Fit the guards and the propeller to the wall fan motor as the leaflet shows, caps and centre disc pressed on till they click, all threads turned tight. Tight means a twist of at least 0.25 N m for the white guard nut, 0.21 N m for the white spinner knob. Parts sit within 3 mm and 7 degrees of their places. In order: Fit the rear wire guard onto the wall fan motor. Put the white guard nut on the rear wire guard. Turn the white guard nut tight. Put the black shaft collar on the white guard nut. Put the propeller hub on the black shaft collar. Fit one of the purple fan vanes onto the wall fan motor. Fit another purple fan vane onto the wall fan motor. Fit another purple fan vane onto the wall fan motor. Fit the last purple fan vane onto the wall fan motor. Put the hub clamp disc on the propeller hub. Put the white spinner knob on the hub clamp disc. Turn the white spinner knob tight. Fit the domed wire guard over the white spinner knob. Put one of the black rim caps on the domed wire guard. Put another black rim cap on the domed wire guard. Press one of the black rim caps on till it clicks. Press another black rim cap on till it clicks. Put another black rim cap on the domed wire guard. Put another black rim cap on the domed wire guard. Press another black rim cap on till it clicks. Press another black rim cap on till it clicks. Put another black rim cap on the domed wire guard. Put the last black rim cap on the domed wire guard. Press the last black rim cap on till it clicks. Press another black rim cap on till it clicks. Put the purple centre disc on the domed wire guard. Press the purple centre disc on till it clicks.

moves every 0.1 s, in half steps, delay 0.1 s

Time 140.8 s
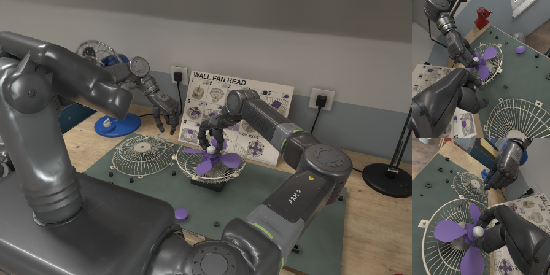C533 R500640450500600500421501562030t515524624i524569625m506569625r490540566l479539559e554598368 L462635468500600499409501541012t515472624i515434626m506456574r490460566l478461559e384588431

R499498497500404500500t500507499i499497500m500497500r500500498l500500498
R497498496500438500500t501511498i499495499m500495499r500500497
R497496496500476500500t501513497i499494499m500494499r500500497l501500497
Rt501514497i500494499m500495499r500500497l501501497
R500498496501506498500m500496499r500500497
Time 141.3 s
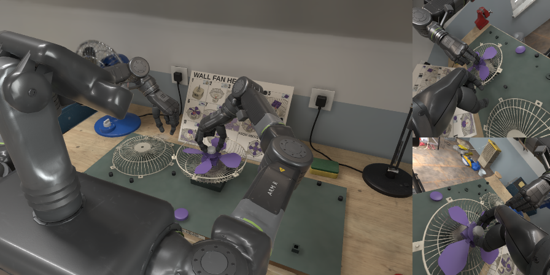C533 R500640450500600500400500504024t516527624i523566625m506565624r490540563l479539557e539600378 L462635469500600499409501541012t515472624i515434626m506456574r490460566l478461559e384588431

R499498497501540498500t501514497i500495499m500496499l500500498
R499498497501576498500i499494499r500500497l500500498e571504454
R499498497503592499500t501514496i499495499l500500498
R499498497502594501500r500501497l500501498
R498498499502590501500l500501498
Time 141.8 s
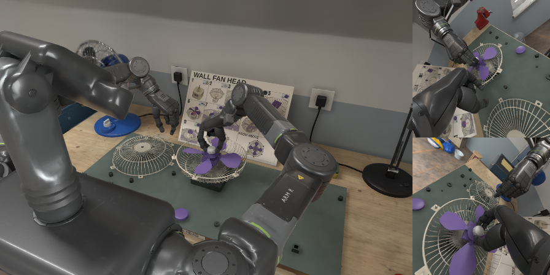C533 R501640450501600500412501548022t515528624i524565625m506564624r490540559l479540554e551600370 L462635468500600499409501541012t515472624i515434626m506456574r490460566l478461559e384588431

R498498499502586501500e523462480
R498498499502584501500e508470493
R498498499502584501500t503514497r500501499l500501499
R500498500502588501500
R499498502500592500500
